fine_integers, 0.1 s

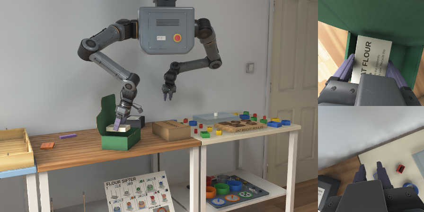R 371 -68 189, 56 4 -83, 11 -99 3, 30. L -180 300 115, 13 31 -94, 92 -38 0, 79. Base. Camera -1943 304 515, 98 -13 -16, -13 -99 -2
37116,-6847,18904,-29968,-1712,-9156,3026,-17962,30029,11522,-24255,-16217,-4244,7882,0,0,0

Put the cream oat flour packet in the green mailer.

37114,-6842,18910,-29968,-1713,-9157,3026,-17770,29914,7621,-24252,-16215,-4247,7619,-21,5,3
